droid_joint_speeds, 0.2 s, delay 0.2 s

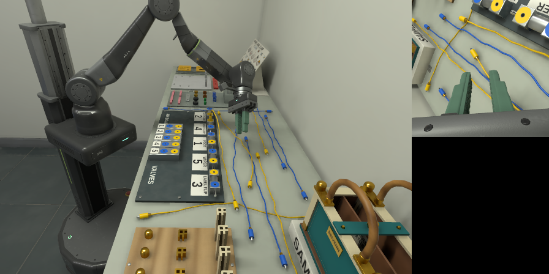R joints -39 53 75 -50 69 -1, 638 213 136, 39 -60 -70, -78 19 -59, 21. Torso joints 490. Camera 946 -493 570, -46 71 -53, 82 57 4

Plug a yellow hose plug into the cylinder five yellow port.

[0.26, 0.44, -0.59, 0.14, 0.16, -1.78, 0.80, 0.000]
